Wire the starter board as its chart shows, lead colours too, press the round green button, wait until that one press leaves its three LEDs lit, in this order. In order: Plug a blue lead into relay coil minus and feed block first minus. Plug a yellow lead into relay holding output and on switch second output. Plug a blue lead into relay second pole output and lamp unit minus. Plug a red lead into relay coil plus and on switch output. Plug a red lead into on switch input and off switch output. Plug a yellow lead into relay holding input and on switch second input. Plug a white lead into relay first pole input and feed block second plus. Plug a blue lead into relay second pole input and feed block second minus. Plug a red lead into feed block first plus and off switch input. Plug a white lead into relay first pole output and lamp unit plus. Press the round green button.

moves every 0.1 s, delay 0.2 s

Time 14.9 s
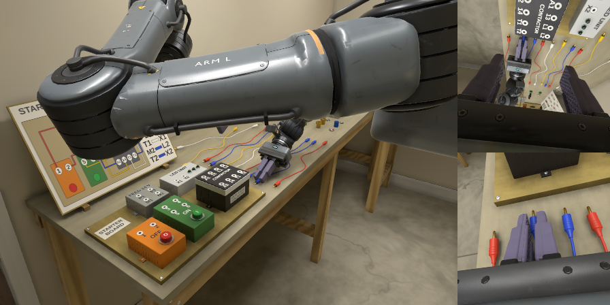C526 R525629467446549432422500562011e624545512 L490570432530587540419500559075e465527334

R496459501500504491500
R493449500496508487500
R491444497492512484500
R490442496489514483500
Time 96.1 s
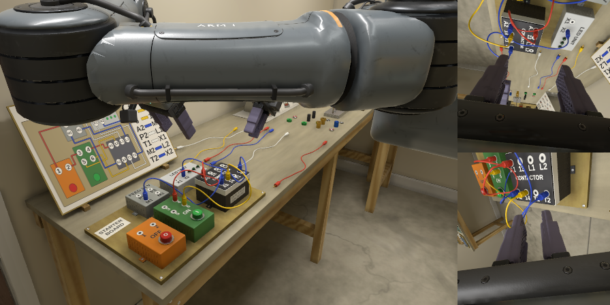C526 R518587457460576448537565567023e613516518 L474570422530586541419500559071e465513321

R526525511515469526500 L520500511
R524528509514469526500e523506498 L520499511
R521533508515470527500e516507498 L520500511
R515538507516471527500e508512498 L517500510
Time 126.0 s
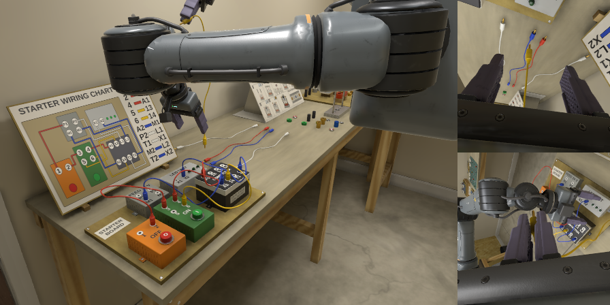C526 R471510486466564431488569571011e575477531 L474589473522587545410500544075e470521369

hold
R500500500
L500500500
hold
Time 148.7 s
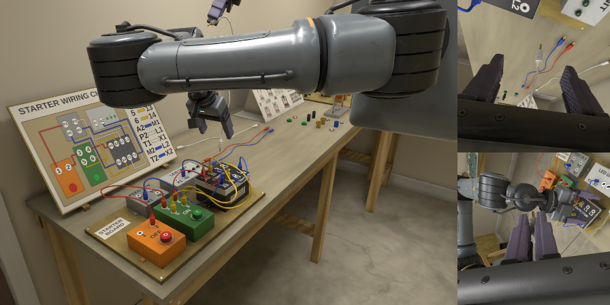C526 R490512477466564432487569571011e589486539 L493588463522587545410500544075e468522359

hold
hold
hold
hold
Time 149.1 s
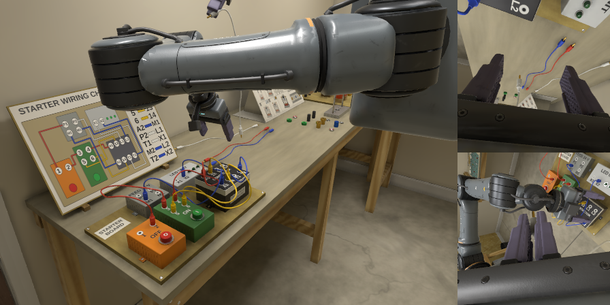C526 R490509477466564431487569571011e589484538 L493590464522587545410500544075e468523359

hold
hold
hold
hold
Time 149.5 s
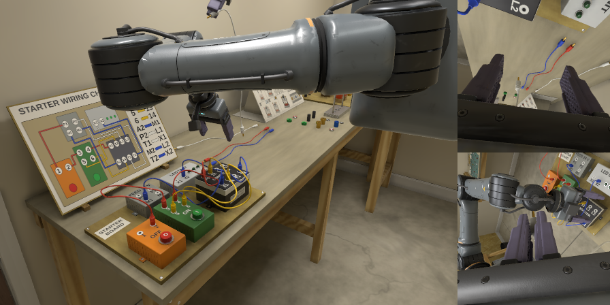C526 R490509477466564431487569571011e589484538 L493590464522587545410500544075e468523359

hold
hold
hold
hold
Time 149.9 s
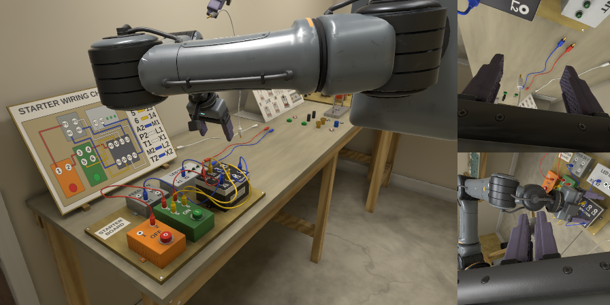C526 R490509477466564431487569571011e589484538 L493590464522587545410500544075e468523359

hold
hold
hold
hold
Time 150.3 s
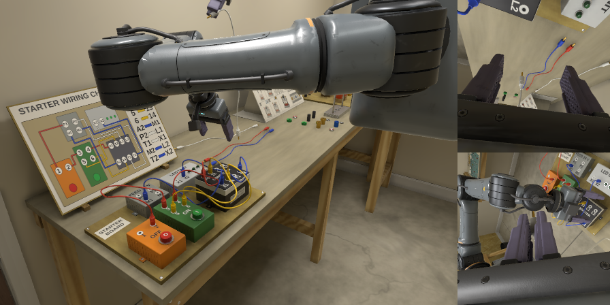C526 R490509477466564431487569571011e589484538 L493590464522587545410500544075e468523359

hold
hold
hold
hold
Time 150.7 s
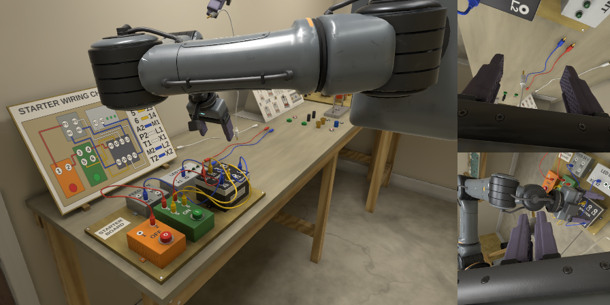C526 R490509477466564431487569571011e589484538 L493590464522587545410500544075e468523359

hold
hold
hold
hold
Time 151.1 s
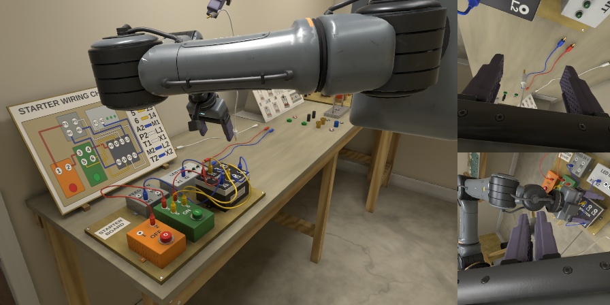C526 R490509477466564431487569571011e589484538 L493590464522587545410500544075e468523359

hold
hold
hold
hold
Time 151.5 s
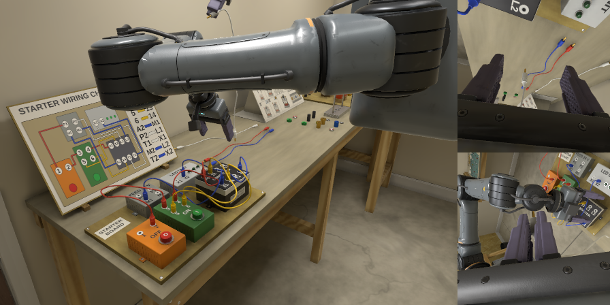C526 R490509477466564431487569571011e589484538 L493590464522587545410500544075e468523359

hold
hold
hold
hold
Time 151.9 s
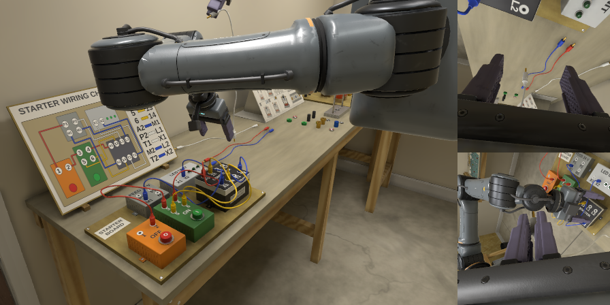C526 R490509477466564431487569571011e589484538 L493590464522587545410500544075e468523359

hold
hold
hold
hold
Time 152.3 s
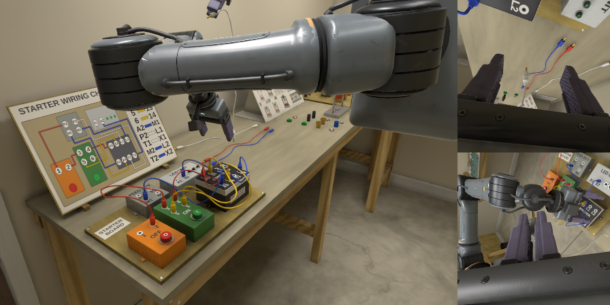C526 R490509477466564431487569571011e589484538 L493590464522587545410500544075e468523359

hold
hold
hold
hold
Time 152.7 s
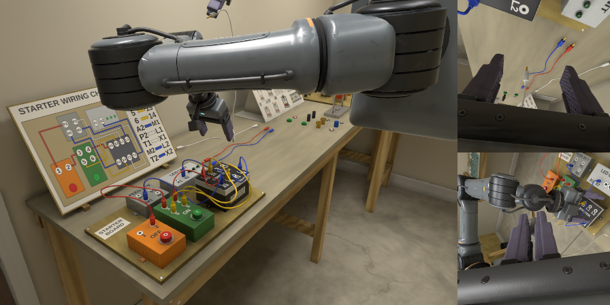C526 R490509477466564431487569571011e589484538 L493590464522587545410500544075e468523359

L504505506500500500460
L508511513500500499460
L512518522500500498460
L514520527501500498500
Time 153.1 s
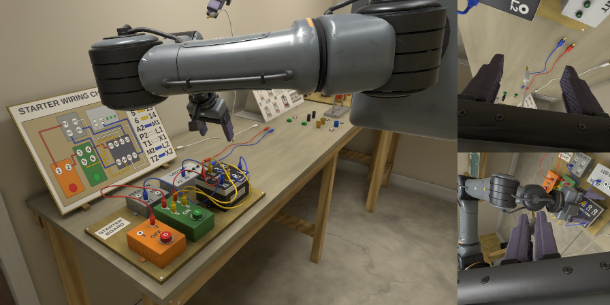C526 R490509477466564431487569571011e589484538 L494590465522587545410500544075e468523361

L515516528
L514509526500500499464
L511504521
L507501515
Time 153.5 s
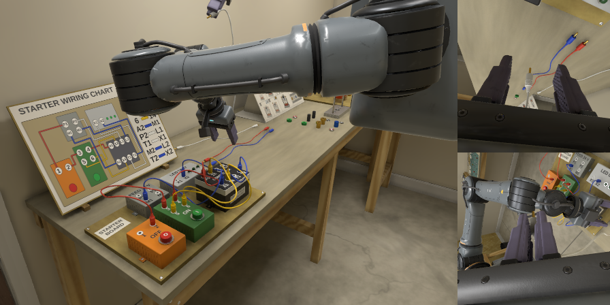C526 R490509477466564431487569571011e589484538 L501599477525586545410502544041e472529375

L504499508
L502499504501500501473
hold
L500500500500500500500
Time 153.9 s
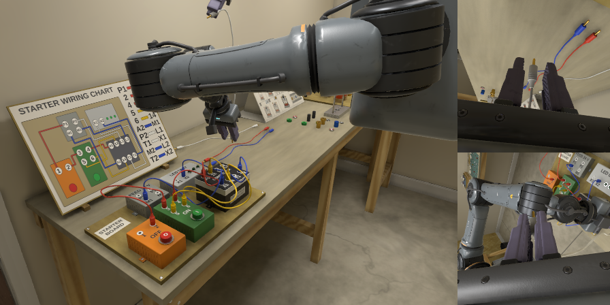C526 R490509477466564432487569571011e589484538 L503599483525586545410503544027e474530379

hold
hold
hold
R499505501499504496500 L499493498
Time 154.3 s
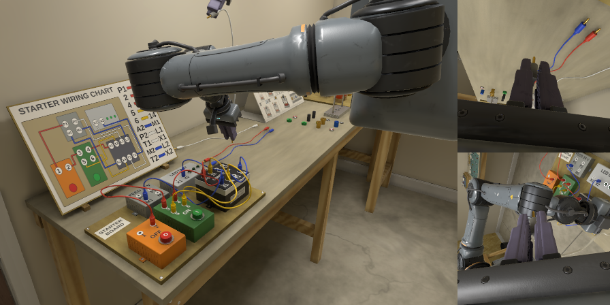C526 R490509477466564431487569571011e589484538 L503599483525586546410502544010e474530379

R497510501498508491500 L498484496e496488495
R495517501496514485500 L496472492
R494524502495520479500 L494462489
R494529503494524475500 L492457485
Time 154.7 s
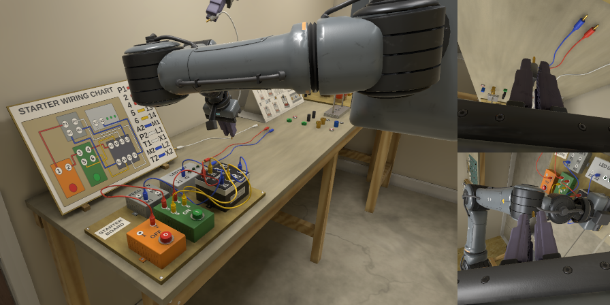C526 R489513477466567433506572569011e587485538 L503592481524585546410502544010e472525377

R493530504494526474500 L490458481
R492531503494527474500 L486467474
R493532503494528474500 L481478466
R493532503495528475500 L477488458e493490456
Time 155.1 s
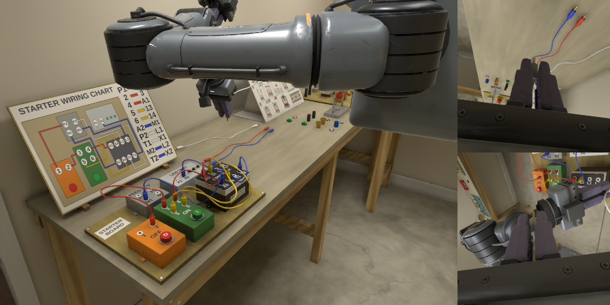C526 R486526479469573440557565550011e581488538 L498574472524586546410502544010e469517368

R493531504495529476500 L475494453e494493451
R492531503495530476500e485507496 L474497450499501501500
R493531503496531477500e485508496 L474498450
R493531503496531478500e485509496 L473498451500500501500
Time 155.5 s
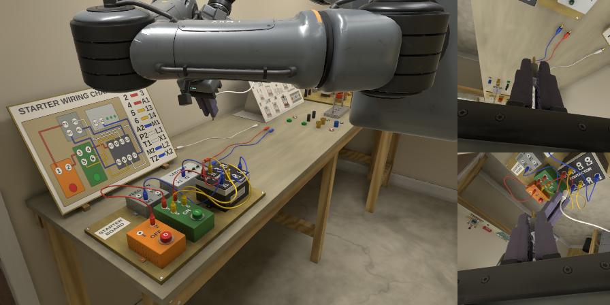C526 R482541480473580446592538511011e575492536 L487571452524586545410502545010e467514347

R493530503496530479500 L474498451
R494525503497526482500 L476498454
R496520503498520486500 L478498459499500501500
R498512502499512492500 L484499469
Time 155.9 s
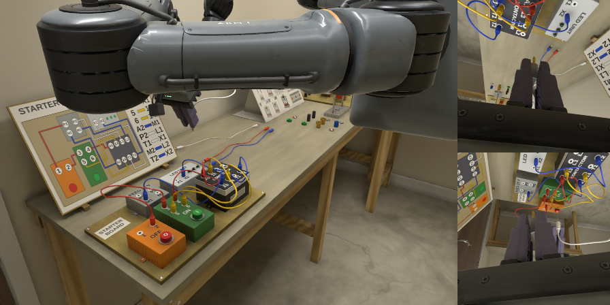C526 R479553481477585453594508467011e568497534 L476570430523586546410501544010e471513326

R499505501500506496500 L490500480
L495500491
R500501500
R500500500
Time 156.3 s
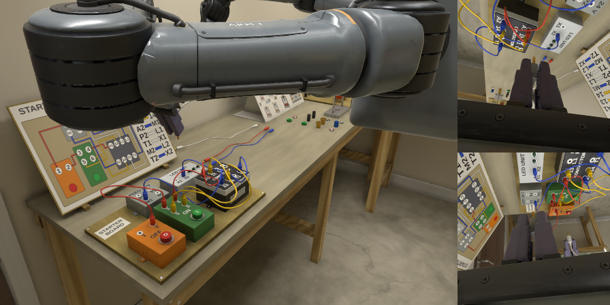C526 R479557482478587455590500456011e566498533 L471569421522586545410500544010e473513318

hold
hold
hold
hold
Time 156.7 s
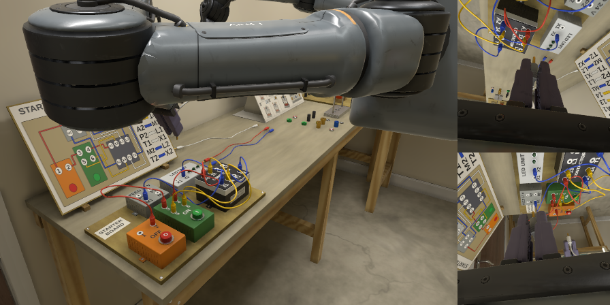C526 R479557482478587455590500456011e566498533 L471569420522587545410500544010e473513318

R503504494500501500500 L495501503500502500500
R506509487500502500500 L489502507500504500500
R511516478500503500500 L482504513501506500500
R516521469499504501500 L475506517501508500500
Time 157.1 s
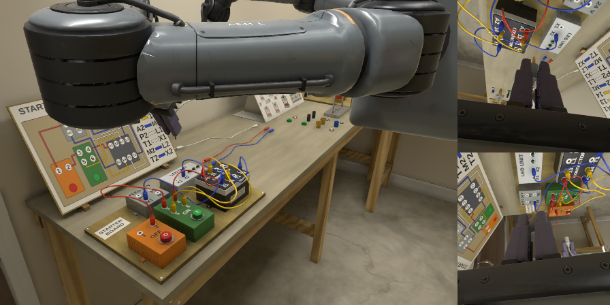C526 R480558480478587456589499455011e566498534 L469570421523587544411500546010e473513319

R519526463499505501500e505515505 L470508520501510499500
R520528462500506500500 L469510521501511500500e491488539
R517530466500505500500 L472518519501510500500e494488539
R514532472499504500500 L476527515501508500500e495498535
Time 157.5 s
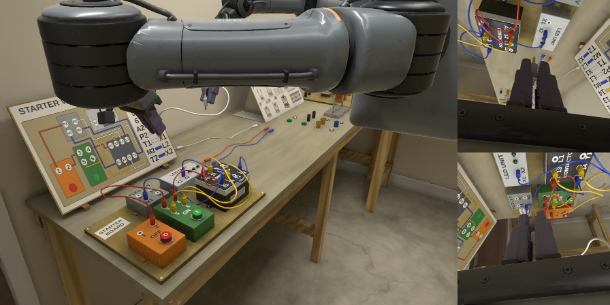C526 R487568466474586457586500449011e568504535 L458573429531585542419501558010e469512331

R511534481499504500500 L484539511501507500500
R507537488500503500500 L490548507500506501500
R505538491500502500500 L493550504500505501500
R503535493500502500500 L495547503500504500500
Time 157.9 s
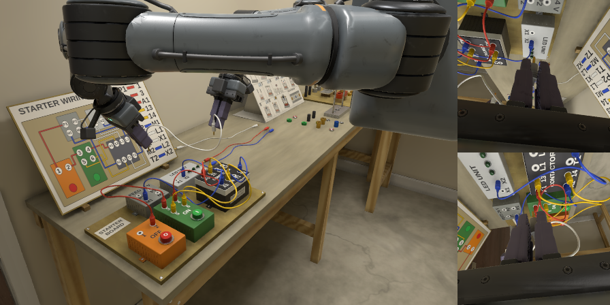C526 R493585455472586458582500443011e565515535 L448589436536585538428500569010e467514350

R502532496 L497541502501502500500
R501528499500501500500e499513498 L498533501
R501520499 L499522500500500500500
R500512500 L500512501
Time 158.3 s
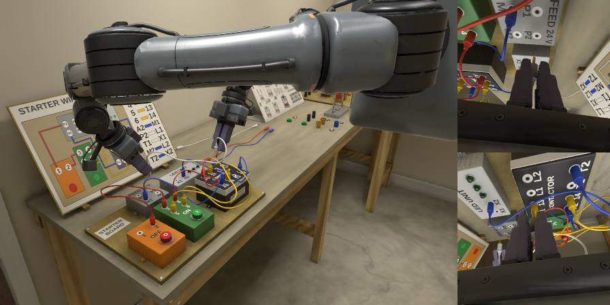C526 R494598452471586459581499441011e564522534 L447606436538585537430499572010e468521356

L499505500
R500501500 L500502499
hold
hold
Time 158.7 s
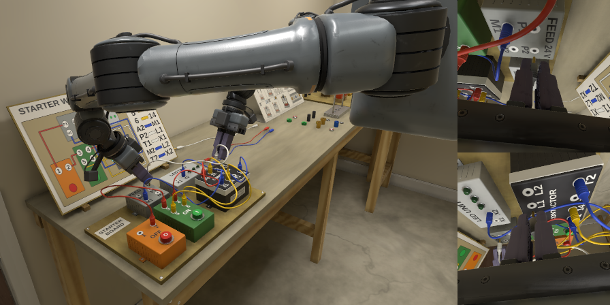C526 R494603452471586459581499441011e564524533 L446611436538585537430499572010e468524358

R499504500 L500503500
R499508499 L500505500
R500508499 L500506500
R500507499 L500506500
R500505500 L500505500
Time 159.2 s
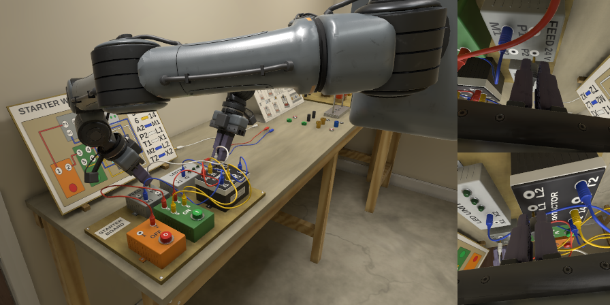C526 R494605452471586459581499441011e564526533 L446613436538585537430500572010e468525359

R501504500501500500500 L500504499
R501504500 L500503499
R501503500 L500502499499500501500
hold
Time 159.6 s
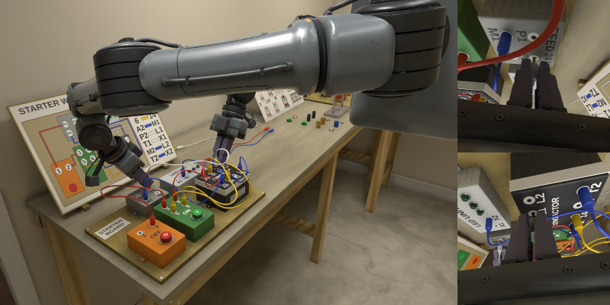C526 R494606452470586459581500441011e564527533 L446614436538584538431499572010e469526359

hold
R502505500 L501505499
R502508501501500499500 L501508499499500500500
R503511501501500498500 L502510498
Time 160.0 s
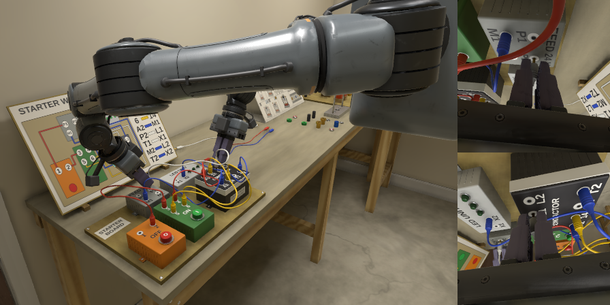C526 R494606452470586459581500441011e564527533 L446614436538585537431500572010e469526359

R505512501501500497500 L503512497498500501500
R506514501502500497500 L504514496497500501500
R507515502 L504514495
hold
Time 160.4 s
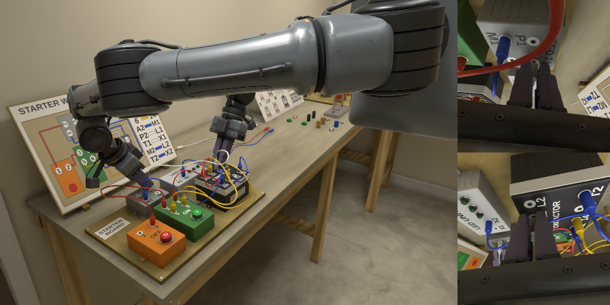C526 R494608452471586459581499441011e564528532 L446616436538585537431500572010e469527360

R506510502 L504510496
R503506501502500499500 L502506498499500501500
R501503500501500500500 L501502501500500501500
R500502500500501500500 L500501501
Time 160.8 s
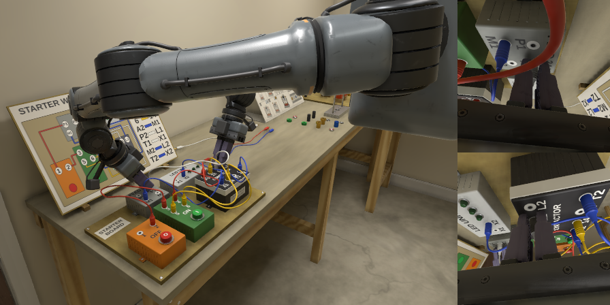C526 R494609452471586459581499441011e564528532 L446617436538585537431500572010e469527360

L500501501500500500500
hold
hold
R500500500500500500500
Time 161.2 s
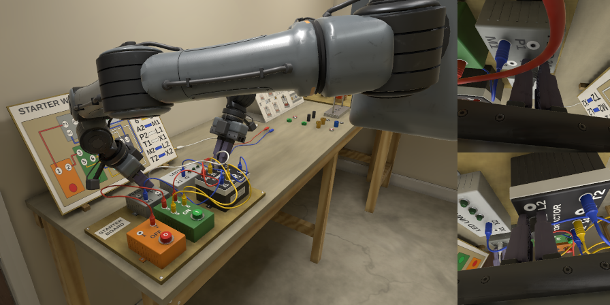C526 R494609452470586459581500441011e564528532 L446617436538585537431500572010e469527361

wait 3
R500500500500500500510 L500501501500500500510
R500500500500500500507 L500501501500500500507
hold
hold
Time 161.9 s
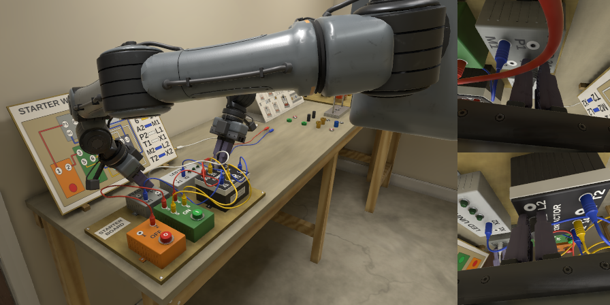C526 R494609452470586459581500441016e564528532 L446617436539585537431500572010e469527361

hold
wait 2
L500499500
R501500501 L499498499
R502495503 L497494497
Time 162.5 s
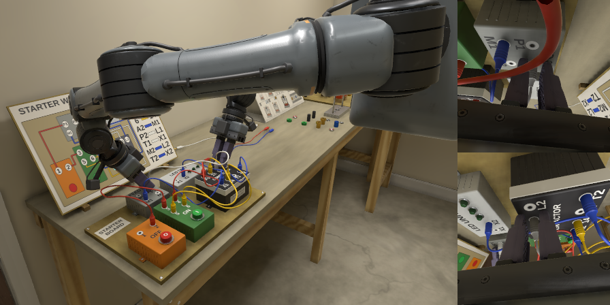C526 R494609452470586459581500441018e564528532 L446617437538585537431500572017e469527361

R504488506500500500505 L495488495
R505480509501497501500 L492479493
R506474512502493503500 L491470492
R504467512504486508500 L493461494
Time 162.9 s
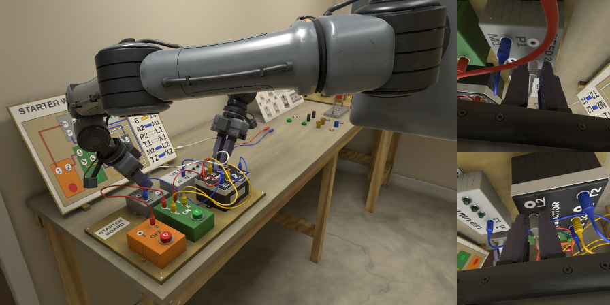C526 R495605454470586459581500441018e567525534 L445613435538585537431500572017e468524359

R502464512506478513500 L496453496500500500500
R499467514508472516500 L498446498
R496473516509469519500e516481507 L500443499500500500540e500468491
R495484520510467520500 L503448500500499500540e502468491
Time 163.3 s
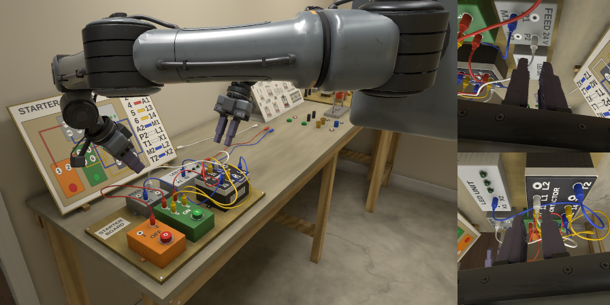C526 R496590459468585457592517465023e574517539 L442594432538585537431499572017e467513354

R495494523511467521500 L507456501500498500540e503471490
R495500524511468522500 L513470501499497499540e502480486
R495502526511468522500 L519484502499495500540
R495503526511468522500 L523494503500494500540
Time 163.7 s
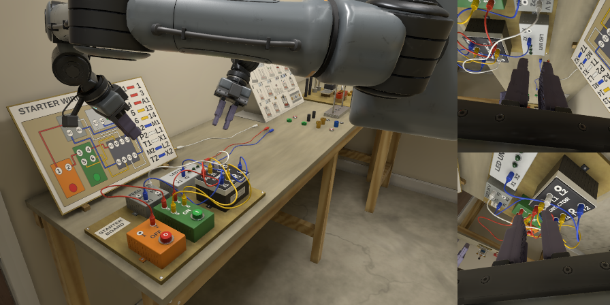C526 R494584469464581453587547516023e581513542 L444572433537585538429499571023e468501349

R495505525511468522500 L525498503500494500531
R495508524512468522500 L525500502499493500500
R495513524513469523500 L525500503499493500500
R495518522513470524500e504503501 L525500503500493500500
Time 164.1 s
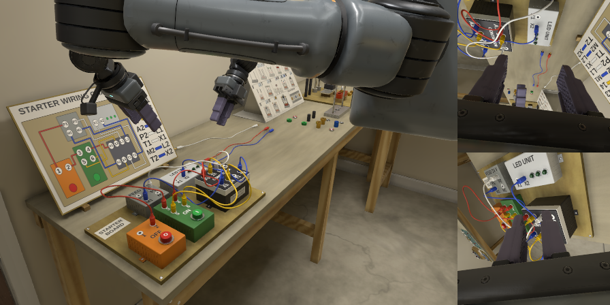C526 R492586479462577449554563555023e586513543 L453570434533585540424499565073e468503341

R496521521513471524500e502504501 L525500502500493500500
R496523520513471525500e499505501 L526501502500493500500
R496525520513471525500 L525500503499493500500e500509492
R497529518513471525500 L524500503499493500500e501507496
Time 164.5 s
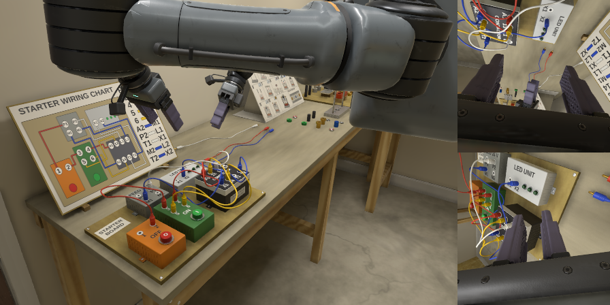C526 R490593489460573445499559580023e588515543 L464570435528586543417500556075e469506334

R497534515513472526500 L523500502500494500500
R498538510513474525500 L518500501500496500500
R499539507513476524500 L512501501500497500500
R498531505510481519500 L506500501
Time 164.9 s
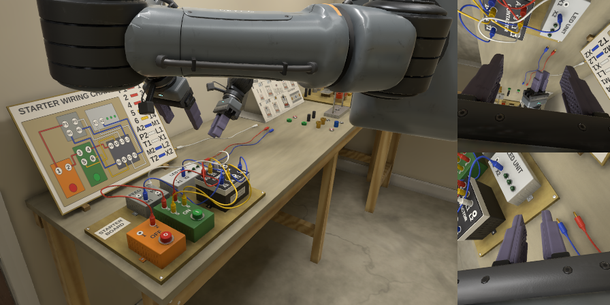C526 R488608497457567440439527574023e584521542 L476570436523586545411500546075e469509331

R499521503506488512500
R499511502504494506500
R500504501502498502500
hold
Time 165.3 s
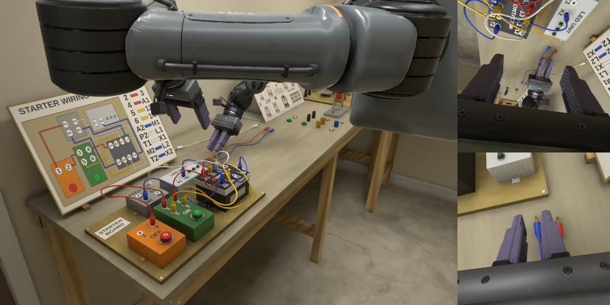C526 R488620499456565438419501558023e580526540 L479570436522586545410500544075e469509331

hold
R500503499497501502500
R499507498494502504500
R499512496492503506500
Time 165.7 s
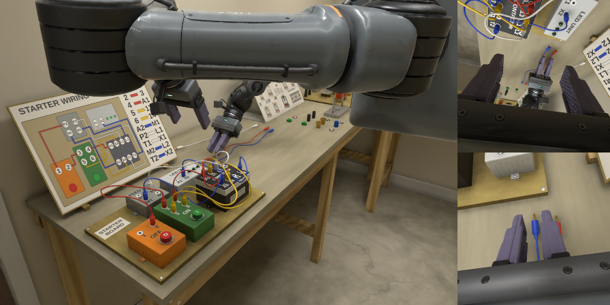C526 R488621499456564437418500558023e580527540 L478570436522586545410500544075e469509331

R499513496491503507500
R500513497493503505500
R500511498496502503500
R499508499
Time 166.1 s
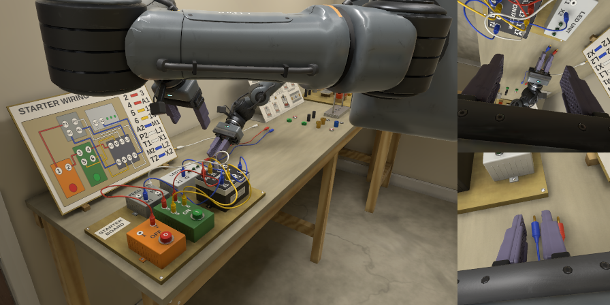C526 R487625498449554433420500560023e582534539 L478570436522586545410500544075e469509331

R500506500
R500503500
hold
hold
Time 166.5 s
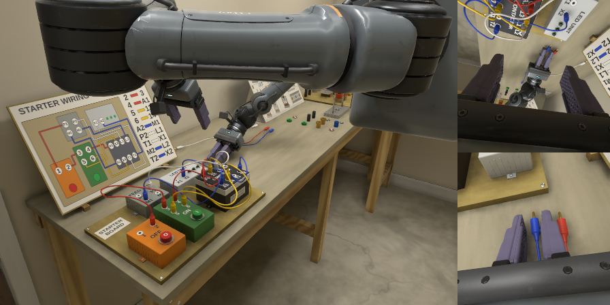C526 R487629497446550432421500562023e582539538 L478570436522586545410500544075e469509331

R500501500500500500478
hold
hold
hold
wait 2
